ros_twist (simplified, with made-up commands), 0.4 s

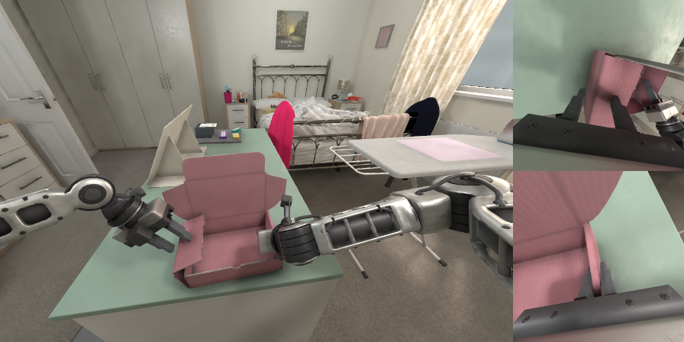R 443 -104 31, 65 4 -76, 5 -100 0, 9. L 421 144 82, 3 -51 -86, 5 -86 52, 46. Base. Head -8 32. Camera 127 -12 459, 84 -12 -53, -14 -99 0

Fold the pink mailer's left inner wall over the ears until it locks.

right_twist: {linear: {x: 0.000, y: 0.000, z: 0.000}, angular: {x: 0.00, y: 0.00, z: 0.00}}
right_gripper: {position: 0.000}
left_twist: {linear: {x: 0.004, y: -0.073, z: -0.011}, angular: {x: 0.63, y: 0.04, z: -0.01}}
left_gripper: {position: 0.050}
cmd_vel: {linear: {x: 0.000, y: 0.000}, angular: {z: 0.000}}
head: {pan: 0.00, tilt: 0.00}
